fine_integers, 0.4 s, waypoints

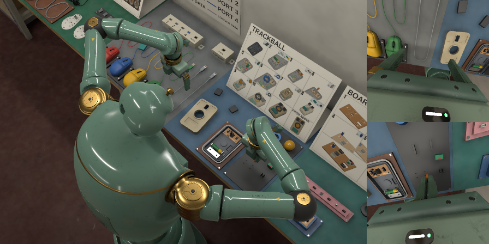R 424 -203 85, 1 0 -100, 2 -100 0, 5. L 434 237 154, 0 -1 -100, 0 -100 1, 110. Base. Camera -178 -669 1551, 30 45 -84, 74 -67 -9
42438,-20317,8460,31388,326,211,481,43359,23674,15391,31353,-11,51,11000,0,0,0

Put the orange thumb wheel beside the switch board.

45000,-8929,8497,31408,325,155,0,43370,23699,15385,31343,-12,50,11000,-2,1,-1
